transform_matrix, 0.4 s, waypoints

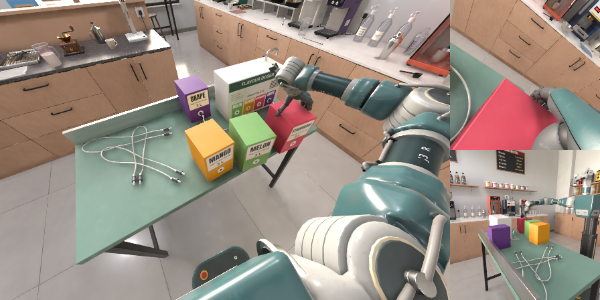R 504 -521 183, 1 0 -100, 4 -100 0, 96, tips 18 -24 117, 20 117 117, 3 116 119, -13 117 115, -28 108 100. Base. Camera 122 -34 612, 56 -24 -80, -40 -92 0
matrix: 0.999 0.045 0.008 0.504 0.045 -0.999 0.003 -0.521 0.008 -0.003 -1.000 0.183; gripper: 0.096; thumb: 0.018 -0.024 0.117; index: 0.020 0.117 0.117; middle: 0.003 0.116 0.119; ring: -0.013 0.117 0.115; little: -0.028 0.108 0.100
base: 0.000 0.000 0.000

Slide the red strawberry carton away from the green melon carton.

matrix: 0.998 0.063 0.004 0.509 0.063 -0.998 0.009 -0.558 0.005 -0.009 -1.000 0.188; thumb: 0.014 0.023 0.126; index: 0.020 0.088 0.124; middle: 0.004 0.100 0.122; ring: -0.012 0.112 0.117; little: -0.028 0.110 0.098
